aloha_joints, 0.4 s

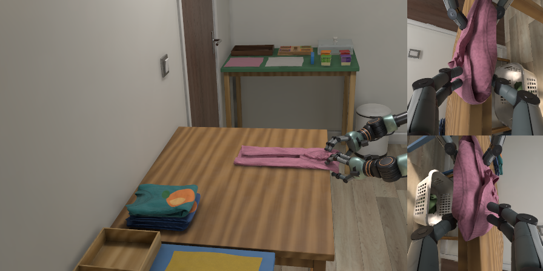R joints 5 -6 61 90 -30 -96, 594 -60 -3, 79 54 -29, 34 0 94, 40, tips 0 -30 146, 12 28 147, -12 27 147. L joints 6 -6 60 90 -31 -97, 595 56 -4, 78 -55 -29, -35 0 -94, 42, tips 0 31 146, 12 -28 147, -12 -29 147. Torso joints 783. Base. Camera 692 1731 861, 22 -89 -39, -98 -21 -7
[0.103, -0.105, 1.055, 1.576, -0.533, -1.686, 0.33, 0.000, 0.031, 0.146, 0.012, -0.028, 0.147, -0.012, -0.029, 0.147, 0.094, -0.102, 1.069, 1.576, -0.527, -1.682, 0.32, 0.000, -0.030, 0.146, 0.012, 0.028, 0.147, -0.012, 0.027, 0.147, 0.783, 0.000, 0.000, 0.000]

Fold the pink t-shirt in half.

[0.087, -0.107, 1.088, 1.545, -0.534, -1.653, 0.21, 0.000, 0.023, 0.146, 0.012, -0.019, 0.147, -0.012, -0.019, 0.147, 0.078, -0.105, 1.104, 1.541, -0.528, -1.644, 0.20, 0.000, -0.022, 0.146, 0.012, 0.019, 0.147, -0.012, 0.020, 0.147, 0.783, 0.000, 0.000, 0.000]
